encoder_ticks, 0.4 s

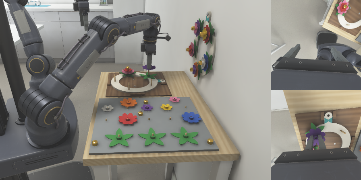R joints -33 61 -4 40 -14 90 50, 575 57 76, 0 0 -100, -31 -95 0, 17. L joints -17 -11 -2 91 -20 104 10, 299 279 251, 0 0 -100, 0 -100 0, 110. Torso joints 401. Base. Camera 127 -875 473, 33 82 -47, 93 -37 1
1675,2739,2003,2503,1892,3069,2618,17,1858,1926,2026,3079,1816,3236,2166,110,401,0,0,2048

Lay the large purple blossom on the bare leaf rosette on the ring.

1675,2738,2002,2514,1892,3060,2620,15,1858,1926,2026,3079,1816,3236,2166,110,401,0,0,2048
